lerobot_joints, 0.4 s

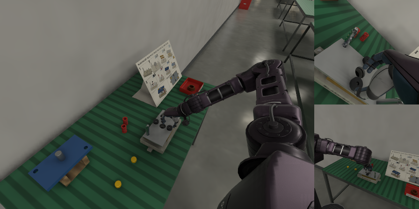R joints 61 96 -100 123 28 -33 67, 355 -376 895, 0 0 -100, 100 -7 0, 42, tips 12 12 104, 20 67 105, 5 66 105, -8 34 55, -18 33 50. Torso joints 716. Base. Camera 226 103 1493, 28 -67 -69, -90 -43 5
{"j1.pos": 61.4, "j2.pos": 95.9, "j3.pos": -99.6, "j4.pos": 122.6, "j5.pos": 28.5, "j6.pos": -32.6, "j7.pos": 66.9, "grip.pos": 52, "thumb_x.pos": 12.2, "thumb_y.pos": 11.9, "thumb_z.pos": 104.1, "index_x.pos": 19.7, "index_y.pos": 66.6, "index_z.pos": 105.3, "middle_x.pos": 5.3, "middle_y.pos": 66.0, "middle_z.pos": 105.2, "ring_x.pos": -8.2, "ring_y.pos": 33.8, "ring_z.pos": 55.2, "little_x.pos": -17.8, "little_y.pos": 32.6, "little_z.pos": 49.7, "t1.pos": 716.0, "forward.pos": 0.0, "left.pos": 0.0, "turn_left.pos": 0.0}

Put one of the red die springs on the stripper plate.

{"j1.pos": 66.3, "j2.pos": 86.0, "j3.pos": -89.1, "j4.pos": 118.7, "j5.pos": 45.3, "j6.pos": -45.3, "j7.pos": 56.2, "grip.pos": 52, "thumb_x.pos": 12.3, "thumb_y.pos": 12.0, "thumb_z.pos": 104.1, "index_x.pos": 19.7, "index_y.pos": 66.6, "index_z.pos": 105.3, "middle_x.pos": 5.3, "middle_y.pos": 65.8, "middle_z.pos": 105.2, "ring_x.pos": -8.3, "ring_y.pos": 33.6, "ring_z.pos": 55.1, "little_x.pos": -17.5, "little_y.pos": 32.6, "little_z.pos": 49.7, "t1.pos": 716.0, "forward.pos": 0.1, "left.pos": -0.1, "turn_left.pos": 0.0}
